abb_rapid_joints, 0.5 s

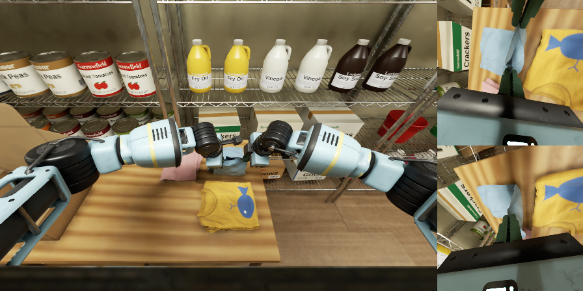R joints 76 34 -79 95 -123 64 150, 545 -108 945, 40 26 -88, -91 0 -41, 3. L joints 84 16 -91 86 56 -64 -17, 541 -9 942, 41 -23 -89, -91 1 -42, 2. Torso joints 510. Base. Head 0 44. Camera 105 0 1439, 72 0 -69, 0 -100 0
T_ROB_R: MoveAbsJ [76.4,33.9,-79.4,95.2,-122.6,63.8,149.8], vmax, fine, tool0;
T_ROB_R: g_MoveTo 3.0;
T_ROB_L: MoveAbsJ [84.1,16.2,-90.6,85.8,55.7,-64.0,-17.2], vmax, fine, tool0;
T_ROB_L: g_MoveTo 2.4;
Set_torso [510.0];
Set_base [0.0,0.0,0.0];
Set_head [0.1,44.0];

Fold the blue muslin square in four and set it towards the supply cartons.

T_ROB_R: MoveAbsJ [76.2,30.3,-80.3,86.2,-124.0,58.4,145.6], vmax, fine, tool0;
T_ROB_R: g_MoveTo 0.0;
T_ROB_L: MoveAbsJ [82.7,13.6,-90.8,76.9,54.0,-58.9,-21.8], vmax, fine, tool0;
T_ROB_L: g_MoveTo 0.0;
Set_base [0.0,0.2,0.0];
Set_head [0.1,43.9];
